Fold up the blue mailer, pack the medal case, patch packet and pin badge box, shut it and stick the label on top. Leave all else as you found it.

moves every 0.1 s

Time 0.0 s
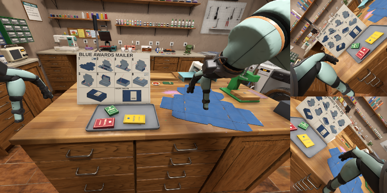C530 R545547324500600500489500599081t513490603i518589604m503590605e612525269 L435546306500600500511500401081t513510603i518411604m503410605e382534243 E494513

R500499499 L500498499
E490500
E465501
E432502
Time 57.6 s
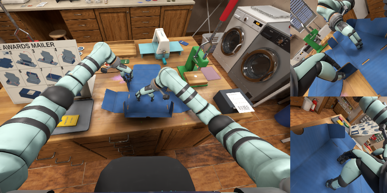C554 R502632336499600501400499508060t513502604i518575605m503575605e575604285 L477622363500600491400499492000t513468605i514452605m505463562e428580300 E499549

Lt500495500i500504501
Li500504500
Lt500496498i500503498
Lt501490496i502509496m500500498
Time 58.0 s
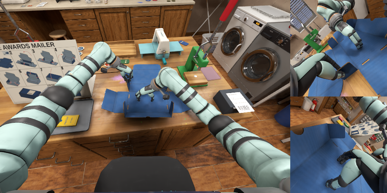C554 R502632336499600501400499508060t513502604i518575605m503575605e575604285 L477622363500600491400499492000t513466605i514454606m505463562e428580300 E499549

Lt502484493i503514493m500500497
L500496496502501500500i503515493
L501490488505501500500i502515493m500500497
L501489481508501500500m500500497
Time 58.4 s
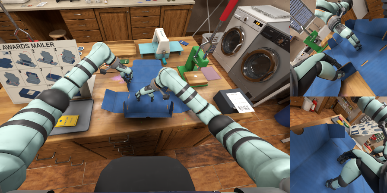C554 R502632335499600500400499508060t513502604i518575605m504575605e575604285 L477620360500600497400500492000t514465604i518455605m505463559e424582297 E499549

L501492477509501500500t501485493
L501495474508500500500m500500497
L502498473508500500500
L502502474508501500500t505484494m500500497
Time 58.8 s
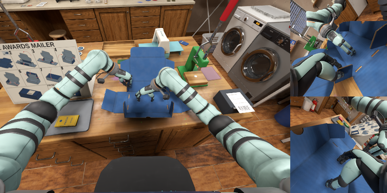C554 R502632335499600500400499508060t513502604i518575605m504574605e575604285 L477619350499599512400500492000t511465604i519455605m505463556e413588289 E499549

L502506475508501499500e487519480
L501509476508501499500e489520479
L502512478508501500500t507484494i498515493m500499498e491519479
L502511484506500500500
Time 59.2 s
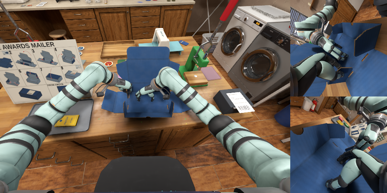C554 R502632335499600501400499508060t513502604i518575605m504574605e575604285 L478623341500597525400502493000t511464604i515454605m505463553e407596280 E499549

L501505491502500500500
Lt509484493i503514494
L501500499
hold
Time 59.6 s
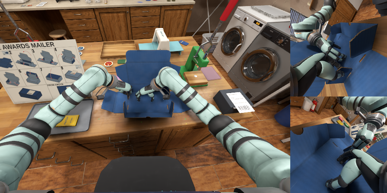C554 R502632335499600500400499508060t513502604i518575605m504574605e575604285 L478624340500597526400502492000t513464604i519454605m505462552e406598278 E499549

Lt507485493i499516492
hold
R507499497
R516480494 Li501515494
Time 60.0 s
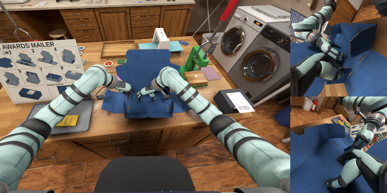C554 R504630334500600500400500508059t513504604i518575605m503575605e576604285 L478623339500597526400502493000t513465604i514455605m506462552e407598278 E499549

R522464492498501501500t500500501i499501500m500501500
R524461492496504503500t500499500m500501500
R522467494493507505500t500499500
R518477497490510507500
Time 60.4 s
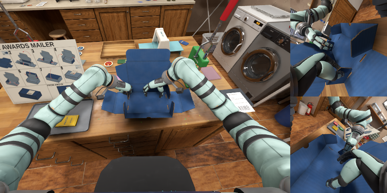C554 R513616332494600493401495516060t512503604i517576605m503576605e587599286 L478623339500597526400502493000t513464604i514454605m506462552e406598278 E499549

R515485500488511508500
R513489501489512509500
R512491501489512508500e508504491
R512492500489511508500
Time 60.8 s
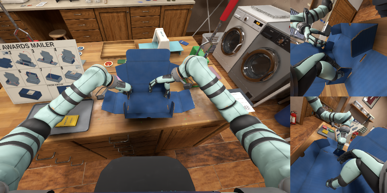C554 R519611332479595479407487535060t512503604i517576605m503576605e592599283 L478623339500597526400502493000t513464604i514454605m506462552e406598278 E499549

R511493500489512508500
R511493500489512508500
R511493500490512509500
R510494500490512508500
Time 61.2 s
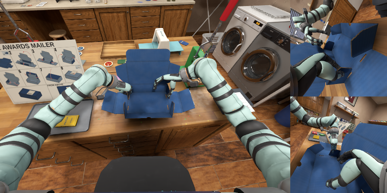C554 R523608332462587469418483554060t512503604i517576605m503576605e597600278 L478623339500597526400502493000t513464604i514454605m506462552e406598278 E499549

R510494500489511508500
R509495500489511508500 Lt508485494
R507495501489512508500
R506496500490512508500
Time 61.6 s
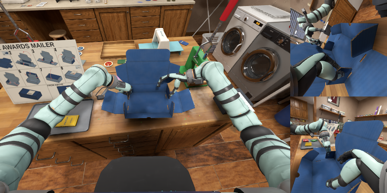C554 R526606333446576463431485571060t512503604i517576605m503576605e600602274 L478623339500597526400502493000t513465604i514455605m506462552e406598278 E499549

R506497500490512509500
R506497500489512509500
R505497500489511508500e501509488
R505498499490511508500
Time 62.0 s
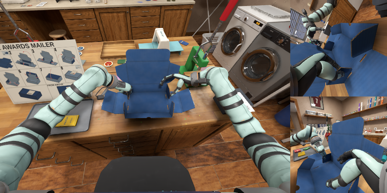C554 R528605333430561463447489584060t512503604i517576605m503576605e602605268 L478623339500597526400502493000t513465604i514455605m506462552e406598278 E499549

R504498499490512508500
R503498499489512508500
R503498499489512508500
R503499500490512508500
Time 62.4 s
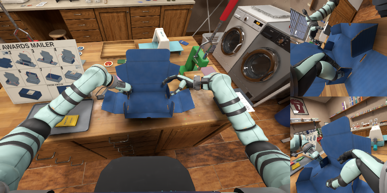C554 R530604333417546469464499593060t512503604i517576605m503576605e603608262 L478623339500597526400502493000t513465604i514455605m506462552e406598278 E499549

R503499500490511509500
R503500499489511509500
R502500499489512508500
R502499499490512508500
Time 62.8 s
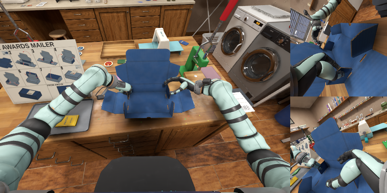C554 R531604334407530478481511597060t512503604i517576605m503576605e603611256 L478623339500597526400502493000t513465604i514455605m506462552e406598278 E499549

R503501499490512508500
R502502499489512508500e494509485
R502507499490511508500
R501518498492509507500
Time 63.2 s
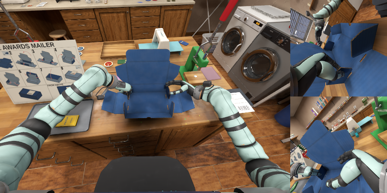C554 R532607334402516491496525597060t512503604i517576605m503576605e601615250 L478623340500597526400502493000t513465604i514455605m506462552e406598278 E499549

R501522498494506504500
R500516499
R499510500500501500500
R499509499
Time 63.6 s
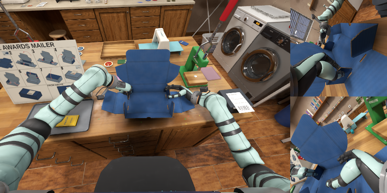C554 R532613335401513495499528596059t512503604i517576605m505574606e598618246 L478624340500597526400502493000t513465604i514455605m506462552e406598278 E499549

R500508498
R500505499
hold
Rm496504499
